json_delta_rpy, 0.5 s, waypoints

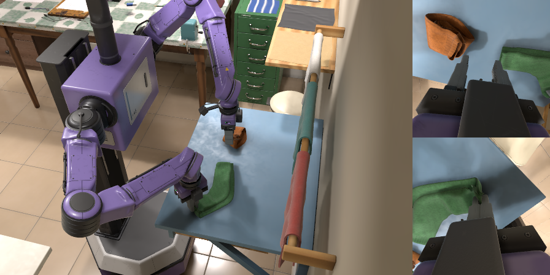R 373 -234 807, 0 1 -100, -67 -74 -1, 4. L 433 48 872, 4 1 -100, 15 -99 0, 47. Base. Camera 648 -963 1865, -21 69 -70, 97 26 -3

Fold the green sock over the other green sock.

{"right": {"position": {"x": 13.5, "y": 18.8, "z": 36.3}, "rotation": {"roll": -0.5, "pitch": 0.0, "yaw": 1.0}, "grip": 0.02}, "left": {"position": {"x": 0.1, "y": 0.1, "z": 0.2}, "rotation": {"roll": 0.1, "pitch": 0.0, "yaw": 0.0}}}
